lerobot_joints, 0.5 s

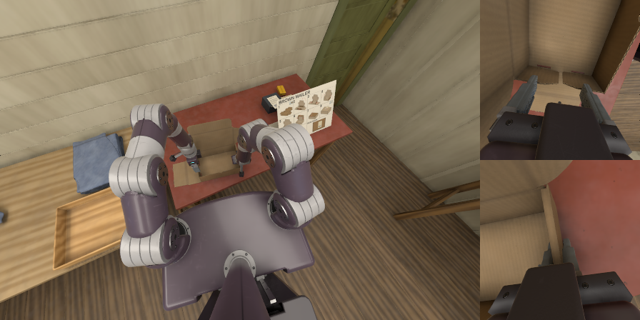R joints -14 41 76 55 17 -21 -4, 456 -118 24, 47 1 -88, 0 -100 0, 14. L joints -9 54 26 86 0 15 -81, 451 128 84, 0 0 -100, -100 0 0, 80. Torso joints 848. Base. Camera 3 -16 903, 44 -11 -89, -24 -97 0
{"right_j1.pos": -13.5, "right_j2.pos": 41.4, "right_j3.pos": 76.3, "right_j4.pos": 55.2, "right_j5.pos": 16.8, "right_j6.pos": -21.3, "right_j7.pos": -3.8, "right_grip.pos": 15, "left_j1.pos": -8.9, "left_j2.pos": 53.6, "left_j3.pos": 25.7, "left_j4.pos": 85.7, "left_j5.pos": -0.3, "left_j6.pos": 14.8, "left_j7.pos": -80.7, "left_grip.pos": 85, "t1.pos": 847.5, "forward.pos": 0.0, "left.pos": 0.0, "turn_left.pos": 0.0}

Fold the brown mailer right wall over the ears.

{"right_j1.pos": -18.5, "right_j2.pos": 47.3, "right_j3.pos": 72.0, "right_j4.pos": 56.7, "right_j5.pos": 33.8, "right_j6.pos": -29.2, "right_j7.pos": -18.0, "right_grip.pos": 27, "left_j1.pos": -8.9, "left_j2.pos": 54.2, "left_j3.pos": 25.4, "left_j4.pos": 85.1, "left_j5.pos": -0.3, "left_j6.pos": 15.3, "left_j7.pos": -80.8, "left_grip.pos": 85, "t1.pos": 847.1, "forward.pos": 0.0, "left.pos": -0.1, "turn_left.pos": 0.0}
